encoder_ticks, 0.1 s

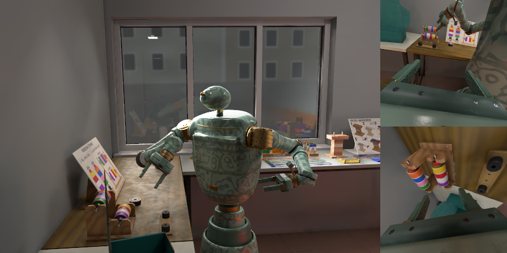R joints 71 20 -63 120 75 -140 66, 541 -75 996, 74 -5 -67, -54 55 -64, 72. L joints -66 5 50 137 164 -93 103, 148 285 943, 62 -77 -15, -78 -63 -4, 110. Torso joints 274. Base. Camera 1376 880 1419, -75 -64 -14, -65 76 -2
2852,2279,1334,3411,2896,450,2800,72,1294,2107,2623,3601,3910,994,3217,110,274,0,0,2048

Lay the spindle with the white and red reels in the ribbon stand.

done
